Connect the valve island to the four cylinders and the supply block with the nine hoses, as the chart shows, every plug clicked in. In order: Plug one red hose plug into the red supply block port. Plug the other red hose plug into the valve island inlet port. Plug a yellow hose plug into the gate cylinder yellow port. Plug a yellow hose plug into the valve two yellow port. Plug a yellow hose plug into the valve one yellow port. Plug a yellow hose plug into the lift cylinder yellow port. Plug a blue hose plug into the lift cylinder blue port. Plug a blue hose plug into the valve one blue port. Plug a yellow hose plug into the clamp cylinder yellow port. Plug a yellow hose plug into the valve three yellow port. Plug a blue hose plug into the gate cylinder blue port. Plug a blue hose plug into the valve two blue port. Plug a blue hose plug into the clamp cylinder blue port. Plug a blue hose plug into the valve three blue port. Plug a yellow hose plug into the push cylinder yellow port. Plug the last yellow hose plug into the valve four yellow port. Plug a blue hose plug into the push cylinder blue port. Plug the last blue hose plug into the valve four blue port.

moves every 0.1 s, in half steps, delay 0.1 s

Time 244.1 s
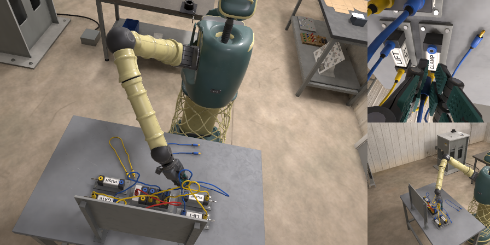C552 R531785381551583477539501592014e454664476

hold
hold
R501520498499500497500
R499542497498500495500
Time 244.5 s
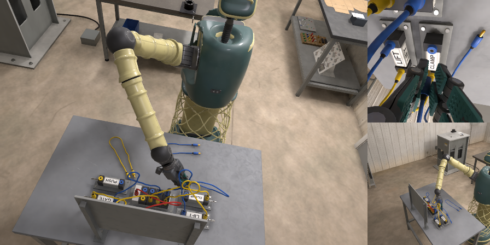C552 R531787380552583477539501592014e453665475

R496548498
R498538499
R502528501
R504520502
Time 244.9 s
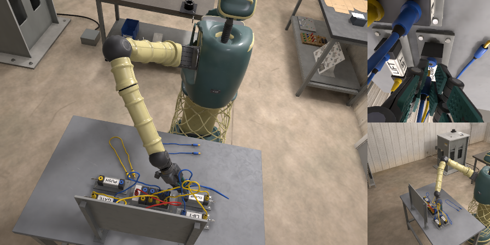C552 R531795380553581477539501592014e451671472

R502514501
R500508500
R500504500
R500504500
